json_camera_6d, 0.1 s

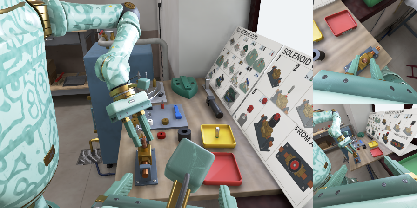R 21 107 297, 18 -9 98, 98 7 -17, 110. L -35 96 650, 40 92 -1, -75 32 -58, 30. Camera 465, -5 -89 -45
{"right": {"position": [0.021, 0.107, 0.297], "rotation": [0.057, -0.993, -0.104, 0.983, 0.074, -0.171], "gripper": 0.110}, "left": {"position": [-0.035, 0.096, 0.650], "rotation": [0.531, -0.242, -0.812, -0.747, 0.320, -0.583], "gripper": 0.030}}

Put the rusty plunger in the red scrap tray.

{"right": {"position": [0.021, 0.107, 0.297], "rotation": [0.057, -0.993, -0.104, 0.983, 0.074, -0.171], "gripper": 0.110}, "left": {"position": [-0.035, 0.097, 0.651], "rotation": [0.530, -0.242, -0.813, -0.747, 0.321, -0.582], "gripper": 0.030}}
